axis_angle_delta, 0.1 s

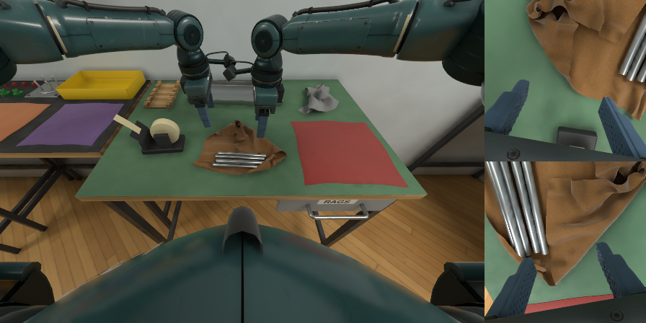R 504 -50 917, 0 3 -100, 100 0 0, 66. L 555 101 920, 9 -9 -99, -100 0 -9, 77. Base. Head 0 50. Camera 106 0 1226, 64 0 -77, 0 -100 0

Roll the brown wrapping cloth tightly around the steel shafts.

right position: 0.6 1.4 -0.9; rotation: 1.00 0.00 0.00 3.0; gripper: 5.5
left position: -0.1 0.7 0.0; rotation: -0.90 -0.43 -0.02 0.5; gripper: 7.4
head: 0.1 0.0
